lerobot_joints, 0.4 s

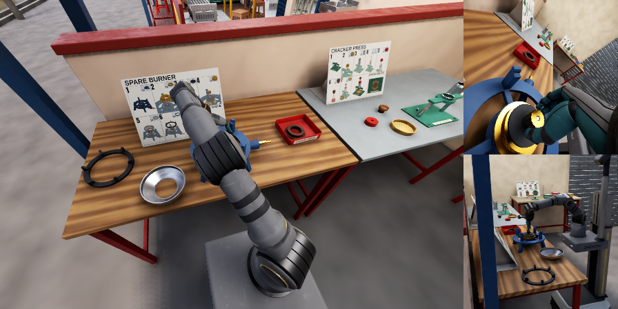R joints -36 43 -32 65 -12 95 117, 518 47 962, 0 0 -100, -30 -95 0, 37, tips 12 15 104, 18 64 106, 3 65 106. Torso joints 488. Base. Camera 14 139 1456, 62 -17 -77, -27 -96 0
{"j1.pos": -35.9, "j2.pos": 42.6, "j3.pos": -31.7, "j4.pos": 64.6, "j5.pos": -12.0, "j6.pos": 94.6, "j7.pos": 116.7, "grip.pos": 46, "thumb_x.pos": 12.0, "thumb_y.pos": 14.6, "thumb_z.pos": 104.4, "index_x.pos": 17.8, "index_y.pos": 64.4, "index_z.pos": 105.5, "middle_x.pos": 2.9, "middle_y.pos": 64.6, "middle_z.pos": 105.6, "t1.pos": 488.2, "forward.pos": 0.0, "left.pos": 0.0, "turn_left.pos": 0.0}

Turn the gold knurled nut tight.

{"j1.pos": -42.3, "j2.pos": 23.5, "j3.pos": -29.4, "j4.pos": 92.1, "j5.pos": -28.2, "j6.pos": 63.7, "j7.pos": 92.9, "grip.pos": 46, "thumb_x.pos": 13.0, "thumb_y.pos": 14.5, "thumb_z.pos": 104.4, "index_x.pos": 17.7, "index_y.pos": 65.1, "index_z.pos": 105.5, "middle_x.pos": 3.8, "middle_y.pos": 64.3, "middle_z.pos": 105.6, "t1.pos": 488.2, "forward.pos": -0.1, "left.pos": 0.1, "turn_left.pos": 0.0}
